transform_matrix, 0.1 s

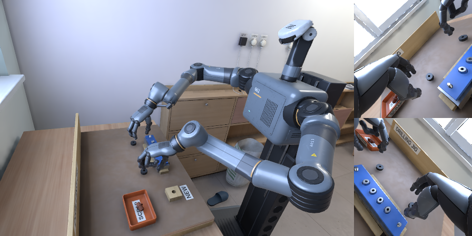R 648 -118 124, 0 2 -100, 88 48 1, 51, tips 16 13 124, 27 80 125, 6 80 125, -13 40 66. L 619 100 115, 19 -3 -98, -97 13 -19, 43, tips 17 -17 123, 26 -77 124, 6 -76 124, -13 -40 67. Base. Camera 711 678 637, -25 -85 -46, -97 22 12
right matrix: -0.479 0.878 -0.002 0.648 0.878 0.479 0.020 -0.118 0.018 0.008 -1.000 0.124; gripper: 0.051; thumb: 0.016 0.013 0.124; index: 0.027 0.080 0.125; middle: 0.006 0.080 0.125; ring: -0.013 0.040 0.066
left matrix: -0.136 -0.972 0.191 0.619 -0.991 0.134 -0.025 0.100 -0.001 -0.192 -0.981 0.115; gripper: 0.043; thumb: 0.017 -0.017 0.123; index: 0.026 -0.077 0.124; middle: 0.006 -0.076 0.124; ring: -0.013 -0.040 0.067
base: 0.000 0.000 0.000

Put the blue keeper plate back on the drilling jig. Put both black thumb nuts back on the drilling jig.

right matrix: -0.582 0.813 -0.002 0.672 0.813 0.582 0.011 -0.140 0.010 0.004 -1.000 0.111; index: 0.027 0.081 0.125; ring: -0.013 0.040 0.067
left matrix: -0.162 -0.981 0.107 0.630 -0.987 0.162 -0.012 0.077 -0.005 -0.107 -0.994 0.109; index: 0.027 -0.076 0.124
